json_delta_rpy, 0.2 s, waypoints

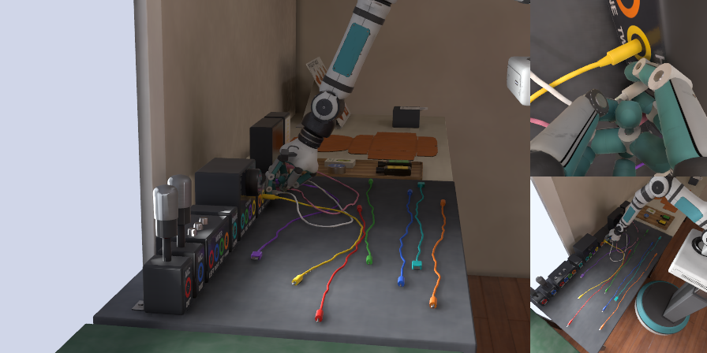R 704 19 37, 47 0 -88, 27 -95 14, 24, tips 0 18 120, 25 -10 151, 14 17 145, 17 -12 99, 23 8 77. Base. Camera 360 1984 519, 19 -96 -21, -98 -19 0

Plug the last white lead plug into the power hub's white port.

{"arm": {"position": {"x": 0.0, "y": 0.1, "z": 0.0}, "grip": 0.26, "thumb": {"thumb_x": 0.0, "thumb_y": 14.0, "thumb_z": -29.7}, "index": {"index_x": -6.7, "index_y": 2.1, "index_z": -0.7}, "middle": {"middle_x": 10.0, "middle_y": 5.3, "middle_z": -1.6}, "ring": {"ring_x": -4.5, "ring_y": -5.3, "ring_z": -6.0}, "little": {"little_x": -3.6, "little_y": -2.4, "little_z": 16.5}}, "base": {"forward": 0.0, "left": -0.1, "turn_left": 0.0}}
